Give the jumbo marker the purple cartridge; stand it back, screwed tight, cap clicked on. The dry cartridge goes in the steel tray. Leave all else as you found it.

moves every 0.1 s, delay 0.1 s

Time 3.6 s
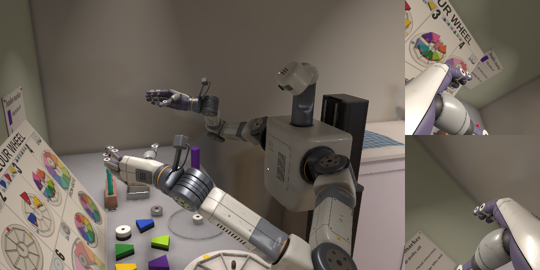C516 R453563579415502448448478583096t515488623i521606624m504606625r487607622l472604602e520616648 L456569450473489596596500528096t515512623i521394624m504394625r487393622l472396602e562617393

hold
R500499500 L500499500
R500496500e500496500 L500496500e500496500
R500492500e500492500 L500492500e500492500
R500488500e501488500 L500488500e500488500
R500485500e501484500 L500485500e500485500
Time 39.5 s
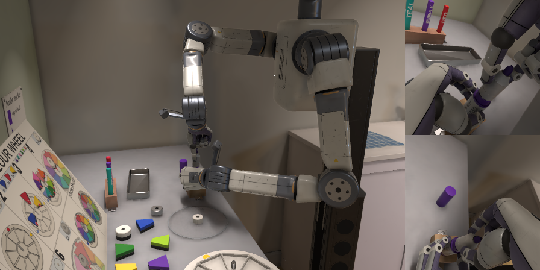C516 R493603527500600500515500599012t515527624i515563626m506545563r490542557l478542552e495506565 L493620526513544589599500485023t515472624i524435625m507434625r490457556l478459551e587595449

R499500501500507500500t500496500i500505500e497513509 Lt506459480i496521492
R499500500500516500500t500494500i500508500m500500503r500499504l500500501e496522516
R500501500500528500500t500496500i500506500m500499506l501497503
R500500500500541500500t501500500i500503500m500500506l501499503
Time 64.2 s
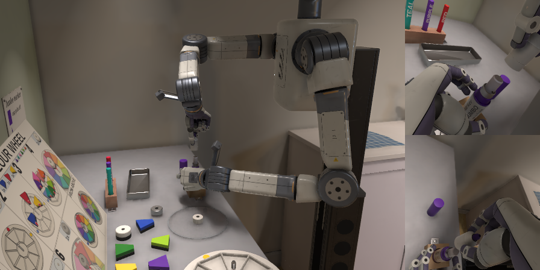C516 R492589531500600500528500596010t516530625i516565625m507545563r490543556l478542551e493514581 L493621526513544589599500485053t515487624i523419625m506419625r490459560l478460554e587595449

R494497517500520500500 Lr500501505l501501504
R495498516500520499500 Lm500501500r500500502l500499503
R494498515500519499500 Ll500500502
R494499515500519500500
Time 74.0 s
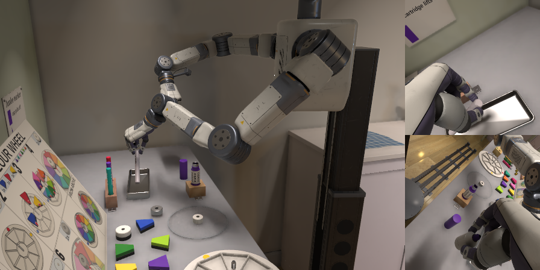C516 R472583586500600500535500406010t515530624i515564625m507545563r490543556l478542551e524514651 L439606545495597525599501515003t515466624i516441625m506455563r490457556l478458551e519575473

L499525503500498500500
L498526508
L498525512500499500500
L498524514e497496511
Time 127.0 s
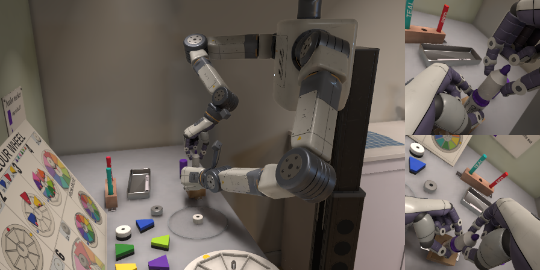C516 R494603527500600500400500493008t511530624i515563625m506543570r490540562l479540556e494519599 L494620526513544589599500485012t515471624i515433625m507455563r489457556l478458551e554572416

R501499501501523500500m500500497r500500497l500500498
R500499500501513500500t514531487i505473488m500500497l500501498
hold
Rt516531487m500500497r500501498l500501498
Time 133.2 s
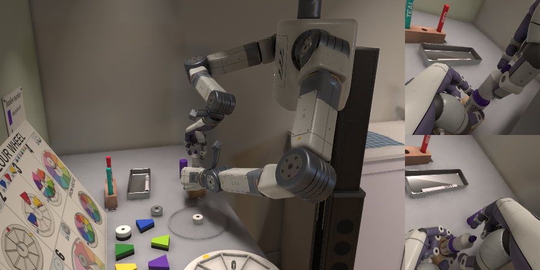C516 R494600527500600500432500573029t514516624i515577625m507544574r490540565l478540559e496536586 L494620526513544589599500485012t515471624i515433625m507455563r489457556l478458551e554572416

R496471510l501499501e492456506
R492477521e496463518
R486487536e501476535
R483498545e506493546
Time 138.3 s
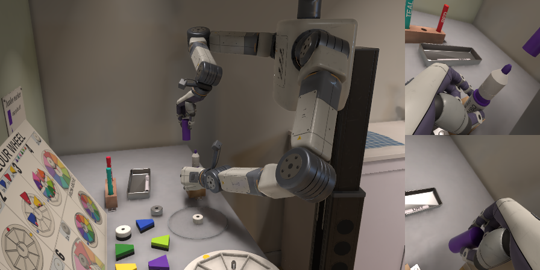C516 R486581548499600500432500573013t515527624i516566625m507545563r490542556l478542551e496509610 L494620526513544589599500485012t515471624i515433625m507455563r489457556l478458551e554573416

R517501455
R516503461
R512501471
R508502481
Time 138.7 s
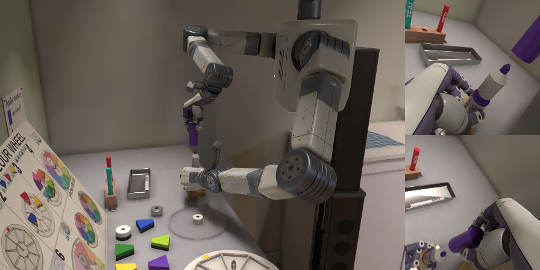C516 R492581530500600500432500573014t515527624i516566625m507545563r490542556l478542551e493507589 L493620526513544589599500485012t516471624i515433625m507455563r489457556l478458551e554573415

R504501489
hold
hold
hold
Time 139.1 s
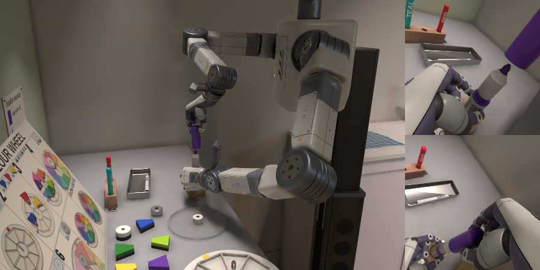C516 R494581526500600500432500573014t515527624i516566625m507545563r490542556l478542551e493509583 L494620526513544589599500485012t516471624i515433625m507455563r489457556l478458551e554573416

hold
R499504501t503524492i503476491r500501500
R499509501t505536485i506465483
R499517501t505539482i507462480
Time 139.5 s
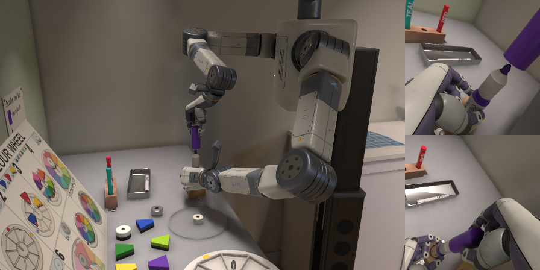C516 R494582527500600500432500573013t515527624i515566625m507545563r490542556l478542551e493509584 L494620526513544589599500485012t516471624i515433625m507455563r489457556l478458551e554573416

R499522501t505540481i508461480
R499523501e499509496
R500522501e500509497
R500521500
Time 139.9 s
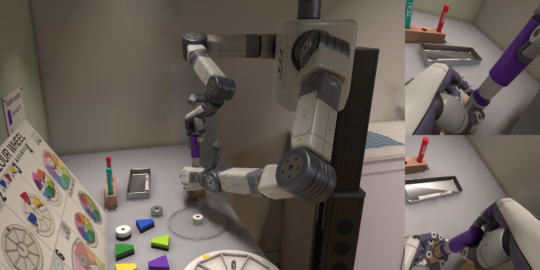C516 R493591527500600500432500573012t516528624i515566625m507545563r490543556l478542551e493514583 L493620526513544589599500485012t516471624i515433625m507455563r489457556l478458551e554573416

R500521501
R500520500
R500517501
R500514500
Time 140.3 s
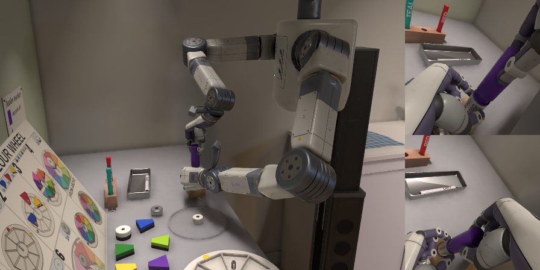C516 R493600527500600500432500573013t516528624i515566625m507545563r490543556l478542551e493519582 L493620526513544589599500485012t516471624i515433625m507455563r489457556l478458551e554573416

R500511500
R501512501
R500515501
R500516501
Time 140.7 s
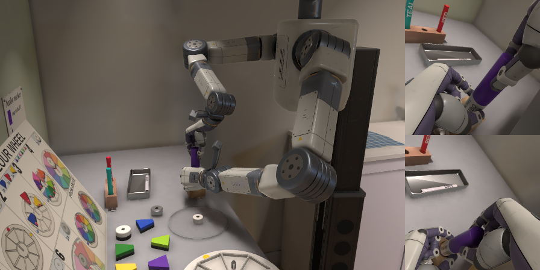C516 R493602527499600500432500573013t516527624i515566625m507545563r490543556l478542551e493521581 L494620526513544589599500485012t516470624i515433625m507455563r489457556l478458551e554573416

R500517501
hold
hold
hold
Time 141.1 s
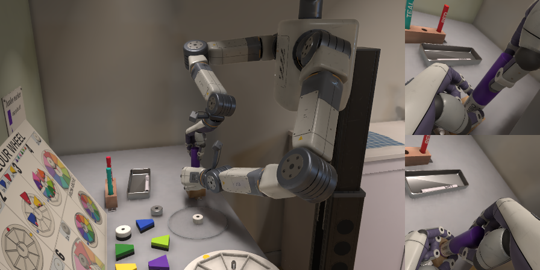C516 R493603527498600500432499573014t516526624i515565625m507546561r490543556l478542551e493522581 L494620526513544589599500486011t515470624i515432625m507455563r489457556l478458551e554573416

R500514500
R500511500
R500506500e500499499
R500501501
R500498500
R501496500
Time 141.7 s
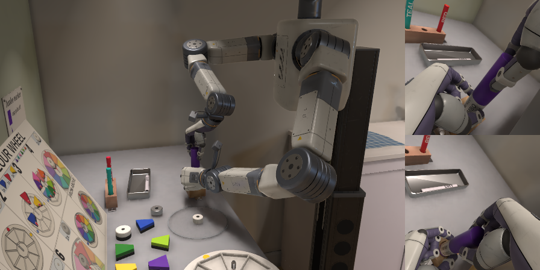C516 R493602527499600500432500573014t516526624i515565625m507545562r490543556l478542551e493521581 L494620526513544589599500485011t516470624i515432625m507455563r489457556l478458551e554573416

hold
hold
hold
hold
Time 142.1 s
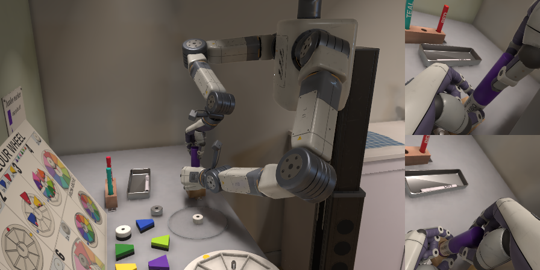C516 R493602528500600500432500573014t516527624i515565625m507545563r490543556l478542551e493520581 L494620526513544589599500485011t516470624i515432625m507455563r489457556l478458551e554572416

R500501500t501522493i503479493 Lt502480493i504525492
R500502500t500499500i500499500 Lt499500500i500501500
R500501500t500498500i500502500 Lt500502500i500497500
R500499500t500496500i500504500 L500499499t500503500i499496500
R500494500t500490499i500511500m500499503r500499502l500499501 L500497496t501512500i500490500m500501503r500501502l500501501
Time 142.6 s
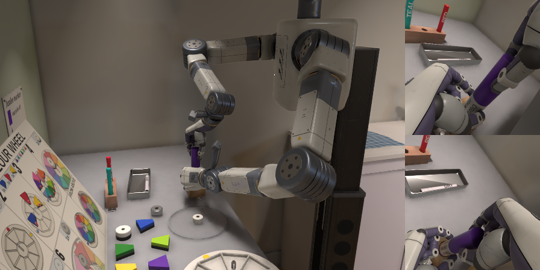C516 R493602528500600500432500573017t516524625i515567625m507545563r490543556l478542551e493521581 L494620526513544589599500485015t516473624i515431625m507455563r489457556l478458551e554572416

R500488500t499478499i500524500m500499507r500499504l500500503 L499494492t500525500i500477500m500501507r501503503l501503503
R500481500t499477500i500524500m500498507l500499503 L498489487t499526500i500477500m500502507r500502506l500501504
R501475500t499485500i500515500m500499507r500499506l501498506 L497485482t499517500i500486500m500501507r500501504l501501503
R504473502m499500505r500499505 L496483479l501501506
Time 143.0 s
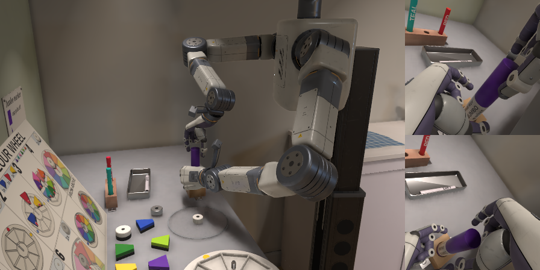C516 R493597527500600500432500573046t515505624i515589626m507544569r490542559l478541553e493518582 L493618523513544589599500485046t516494625i515410626m507456569r490460559l478460553e554569413

R509475506r500499505l500500503e500483506 L497484479m500499503r500500502e496484489
R514479510r500500502l500500502 L497484480r500500502e495475483
R518483512m500500501r500500502 L497484480r500500502e494473485
R515489511 L497487484r500500502e495477488
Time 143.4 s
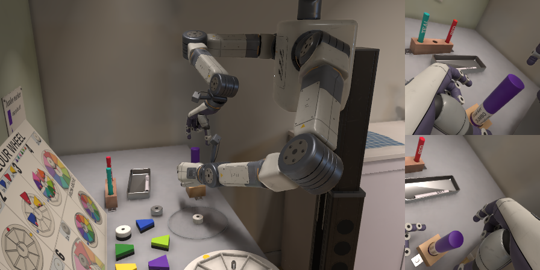C516 R497587530500600500432500573055t515499624i515594625m506544574r490540565l478540558e493512585 L492611514513544589599500485055t515501624i515406626m507456573r490460563l479461559e553560405

R511494508 L499492489r500500502
R505497504 Lm499500501r500500502
L499498498
hold
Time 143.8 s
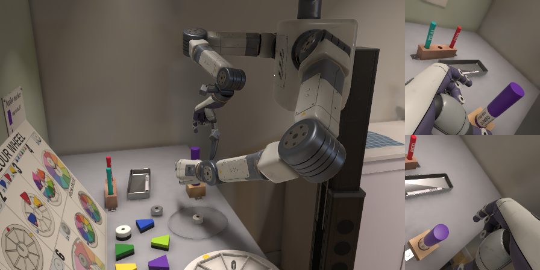C516 R502584533499600500432500573054t515499624i515594625m506543574r490541566l478539559e493510587 L491607509513544589599500485055t515501624i515406626m506456574r490460565l479461559e551553402

hold
hold
hold
hold
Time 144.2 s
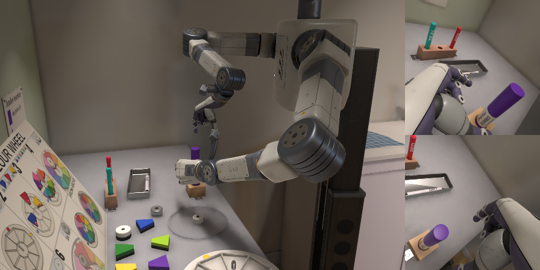C516 R501584533500600500432500573054t515499624i515594625m506543574r490541566l478539559e493510587 L491607509513544589599500485055t515501624i515406626m506456574r490460566l479461559e551553402

hold
hold
hold
hold
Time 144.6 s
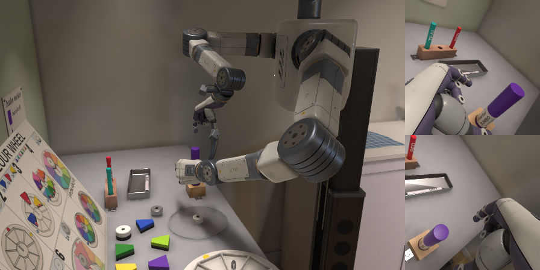C516 R501584533500600500432500573054t515499624i515594625m506543574r490541566l478539559e493510587 L491607509513544589599500485055t515501624i515406626m506456575r490460566l479461559e551553402

done
